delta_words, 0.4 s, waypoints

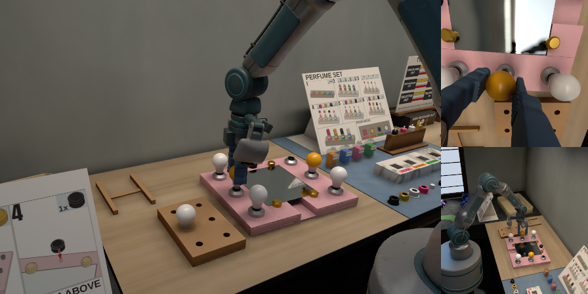R 65 428 803, -1 100 0, 24 0 -97, 42. Base. Camera 514, 1 39 92, 100 -4 0

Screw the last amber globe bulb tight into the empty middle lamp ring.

R left 19 down 1 away 5 tipnear 1 cw 55 close 10 B500500500
